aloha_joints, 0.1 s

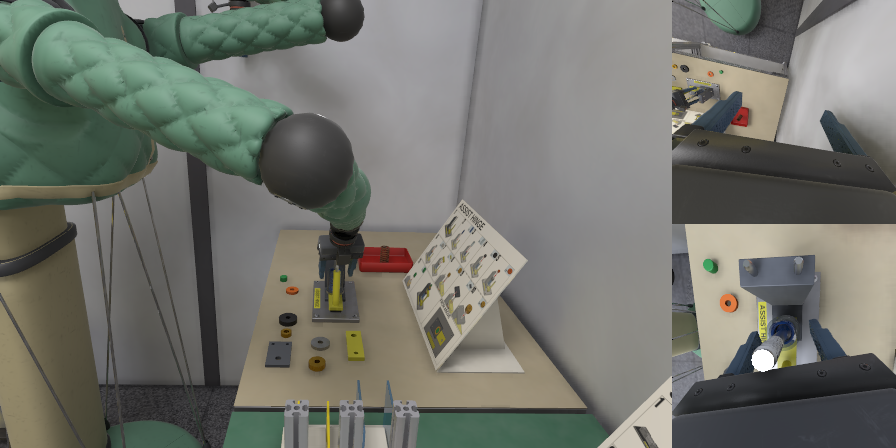R joints 76 26 -112 104 -101 45 -23, 624 77 90, -9 38 -92, 98 21 0, 68. L joints 99 -7 63 137 64 102 46, 302 578 641, 0 0 -100, 0 100 0, 110. Torso joints 864. Base. Camera 586 -992 602, 3 94 -33, 100 -2 3
[1.720, -0.126, 1.105, 2.388, 1.113, 1.785, 0.796, 1.00, 1.320, 0.457, -1.951, 1.808, -1.771, 0.787, -0.407, 0.62, 0.864, 0.000, 0.000, 0.000]

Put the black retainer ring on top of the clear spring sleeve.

[1.720, -0.126, 1.105, 2.389, 1.113, 1.785, 0.795, 1.00, 1.336, 0.464, -1.942, 1.828, -1.763, 0.801, -0.398, 0.62, 0.864, 0.000, 0.000, 0.000]
